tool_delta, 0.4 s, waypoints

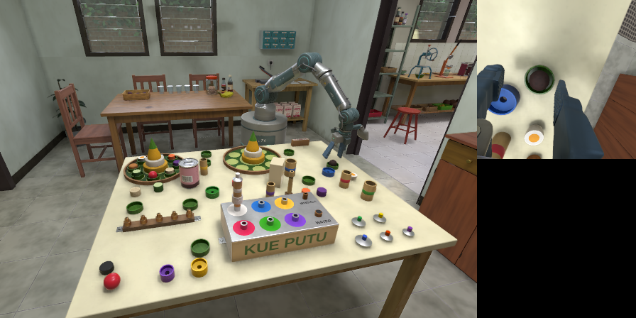R 588 621 1297, 4 99 16, 97 -8 24, 82. Base. Camera 694, 1 45 89, 100 -1 0

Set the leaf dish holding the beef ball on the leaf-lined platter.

R502506501498513501501 B500500500
